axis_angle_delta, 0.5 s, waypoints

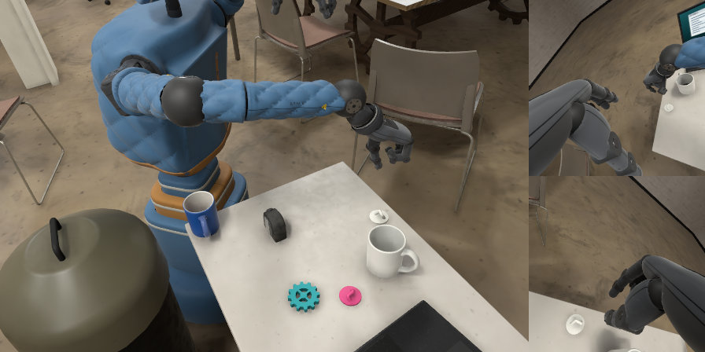R 705 -206 189, -1 0 -100, 87 49 -1, 10, tips 16 27 124, 25 64 125, 6 44 75, -13 40 67. L 484 -86 480, 0 0 -100, -100 0 0, 96, tips 17 13 122, 29 -106 123, 6 -107 125, -18 -107 121. Camera 758 -970 815, -32 68 -65, 93 34 -10

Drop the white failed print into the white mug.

right position: 0.1 0.0 -2.0; rotation: 0.41 -0.45 0.79 0.2; gripper: 1.1; thumb: 0.0 0.0 0.0; index: 0.0 0.1 0.0; middle: 0.0 0.0 -0.1; ring: 0.0 0.0 -0.1
left position: 0.3 0.0 -1.9; rotation: -0.45 -0.88 0.15 0.1
